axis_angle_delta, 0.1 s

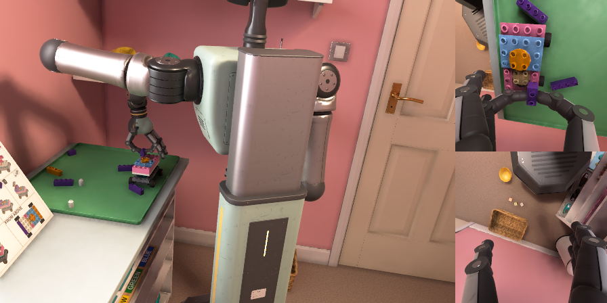R 348 -157 7, 0 0 -100, 0 100 0, 126, tips 0 -75 145, 23 74 147, 0 74 147, -23 74 147. L 416 244 98, -5 -11 -99, 45 88 -12, 10, tips 0 16 129, 23 -81 144, 0 -12 130, -23 -78 145. Base. Camera -959 452 716, 85 -34 -39, -33 -94 9

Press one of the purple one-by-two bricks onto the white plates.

right position: 0.0 0.0 0.0; rotation: 0.51 -0.80 -0.32 0.1
left position: 0.0 0.1 -0.1; rotation: 0.84 -0.55 0.00 1.7; gripper: 0.0; thumb: 0.0 -1.5 -0.9; index: 0.0 0.2 0.1; middle: 0.0 2.3 -1.6; ring: 0.0 0.0 0.0
base: 0.0 0.0 0.0
